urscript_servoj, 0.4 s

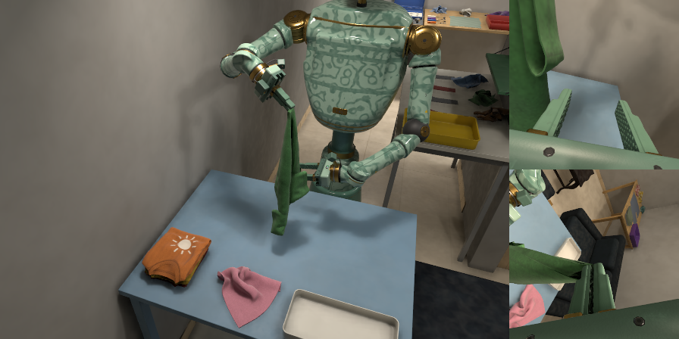R joints 63 37 -46 97 115 -74 -96, 521 -73 540, 26 83 -50, 16 48 87, 2. L joints 25 13 -46 68 129 -56 -82, 421 -60 227, 9 -98 -18, -100 -9 1, 56. Torso joints 544. Base. Camera 1490 289 1072, -72 -36 -60, -44 90 -2
servoj([1.1036, 0.6510, -0.7990, 1.6957, 2.0155, -1.2883, -1.6671]) # right
rq_move(250) # right
servoj([0.4361, 0.2330, -0.8109, 1.1877, 2.2497, -0.9857, -1.4261]) # left
rq_move(125) # left
set_torso([0.544])
set_base([0.000, 0.000, 0.0000])

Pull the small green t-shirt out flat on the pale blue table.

servoj([1.0984, 0.6573, -0.7978, 1.7086, 2.0130, -1.2844, -1.6629]) # right
rq_move(242) # right
servoj([0.4453, 0.2184, -0.8110, 1.1660, 2.2473, -0.9874, -1.4295]) # left
